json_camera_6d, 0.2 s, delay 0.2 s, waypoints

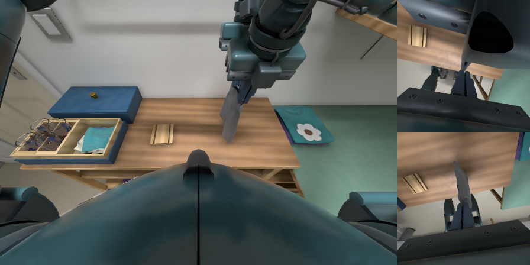R 104 -137 354, 0 75 66, 100 -1 1, 2. L 106 -83 313, 0 41 91, 100 -1 0, 2. Base. Head 0 54. Camera 475, 0 -59 -81
{"right": {"position": [0.104, -0.137, 0.354], "rotation": [-0.010, -0.663, 0.748, 1.000, -0.007, 0.008], "gripper": 0.002}, "left": {"position": [0.106, -0.083, 0.313], "rotation": [-0.014, -0.913, 0.408, 1.000, -0.013, 0.004], "gripper": 0.002}, "base": [0.000, 0.000, 0.000], "head": [-0.001, 0.942]}

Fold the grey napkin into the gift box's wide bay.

{"right": {"position": [0.105, -0.138, 0.354], "rotation": [-0.009, -0.662, 0.749, 1.000, -0.013, 0.000], "gripper": 0.000}, "left": {"position": [0.106, -0.083, 0.313], "rotation": [-0.011, -0.910, 0.415, 1.000, -0.008, 0.009], "gripper": 0.000}, "base": [0.000, 0.062, 0.002], "head": [-0.008, 0.933]}
